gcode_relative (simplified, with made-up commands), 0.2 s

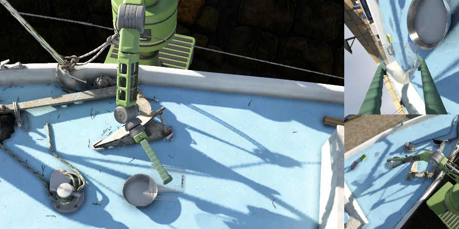R 940 328 135, 61 70 -38, -44 -9 -89, 122. Camera 1634 431 1747, -53 -8 -85, -22 97 5

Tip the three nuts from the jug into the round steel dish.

G91 G1 X5.7 Y-3.7 Z-0.9 A3.5 B4.2 C-2.2 S99.9
